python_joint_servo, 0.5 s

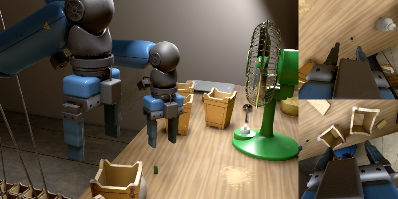R joints -3 32 83 0 -115 3, 609 -192 1100, 0 0 -100, 0 -100 0, 94. L joints -11 29 65 0 -94 -24, 596 111 971, 0 0 -100, -57 -82 0, 50. Torso joints 845. Camera 933 -610 1356, -44 84 -32, 88 47 1
right.servo_j([-0.046, 0.567, 1.440, 0.000, -2.007, 0.045])
right.gripper.move(0.094)
left.servo_j([-0.199, 0.503, 1.137, 0.000, -1.640, -0.413])
left.gripper.move(0.050)
torso.move(0.845)

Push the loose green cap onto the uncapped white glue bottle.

right.servo_j([-0.045, 0.566, 1.441, 0.000, -2.007, 0.045])
left.servo_j([-0.232, 0.478, 1.109, -0.002, -1.589, -0.463])
